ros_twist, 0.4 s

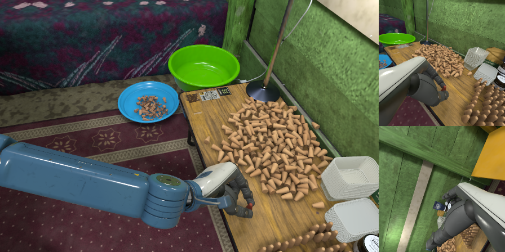R 753 -189 637, 59 80 12, 78 -52 -36, 136, tips 21 -15 175, 30 148 177, 6 149 178, -18 150 173, -40 147 146. L 803 168 363, 58 -36 -73, -52 -85 1, 1, tips 21 -48 176, 23 -79 178, 9 -63 92, -14 -60 82, -31 -58 74. Camera 556 -61 985, 21 64 -74, 96 -27 4

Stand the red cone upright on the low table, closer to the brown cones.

right_twist: {linear: {x: 0.000, y: 0.000, z: 0.000}, angular: {x: 0.00, y: 0.00, z: 0.00}}
right_gripper: {position: 0.136}
right_thumb: {thumb_x: 0.000, thumb_y: 0.000, thumb_z: 0.000}
right_index: {index_x: 0.000, index_y: 0.000, index_z: 0.000}
right_middle: {middle_x: 0.000, middle_y: 0.000, middle_z: 0.000}
right_ring: {ring_x: 0.000, ring_y: 0.000, ring_z: 0.000}
right_little: {little_x: 0.000, little_y: 0.000, little_z: 0.000}
left_twist: {linear: {x: 0.003, y: -0.013, z: -0.061}, angular: {x: -0.01, y: 0.01, z: -0.03}}
left_gripper: {position: 0.000}
left_thumb: {thumb_x: 0.000, thumb_y: 0.000, thumb_z: 0.000}
left_index: {index_x: 0.000, index_y: 0.000, index_z: 0.000}
left_middle: {middle_x: 0.000, middle_y: 0.000, middle_z: 0.000}
left_ring: {ring_x: 0.000, ring_y: 0.000, ring_z: 0.000}
left_little: {little_x: 0.000, little_y: 0.000, little_z: 0.000}
